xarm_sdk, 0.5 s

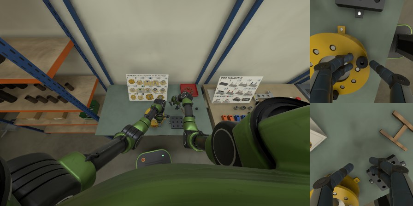R 537 -289 918, 0 0 -100, -66 -75 0, 34, tips 0 -26 145, 12 25 146, -12 25 147. L 411 -110 908, 2 1 -100, -99 16 -2, 35, tips 0 27 145, 12 -26 146, -12 -25 146. Base. Head -11 60. Camera 100 -15 1827, 49 -9 -87, -19 -98 0
right.set_servo_cartesian([536.8, -289.5, 918.2, 180.0, 0.3, -41.5])
right.set_gripper_position(231)
right.move_thumb(0.0, -26.2, 145.1)
right.move_index(11.5, 25.2, 146.3)
right.move_middle(-11.5, 25.3, 146.6)
left.set_servo_cartesian([411.0, -109.6, 907.9, -179.1, 0.7, -99.2])
left.set_gripper_position(237)
left.move_thumb(0.0, 26.7, 145.3)
left.move_index(11.5, -25.8, 146.4)
left.move_middle(-11.5, -25.4, 146.3)
base.move(0.0, 0.0, 0.0)
head.move(-10.7, 60.1)

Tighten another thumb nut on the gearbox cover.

right.set_servo_cartesian([536.7, -289.5, 918.2, 179.9, 0.2, -41.5])
right.set_gripper_position(230)
right.move_thumb(0.0, -25.8, 144.6)
right.move_index(11.5, 25.3, 146.3)
right.move_middle(-11.5, 25.0, 146.7)
left.set_servo_cartesian([409.0, -108.8, 905.0, -180.0, 0.2, -31.6])
left.set_gripper_position(191)
left.move_thumb(0.0, 21.7, 145.3)
left.move_index(11.5, -21.8, 146.4)
left.move_middle(-11.5, -21.4, 146.3)
base.move(0.1, 0.1, 0.0)
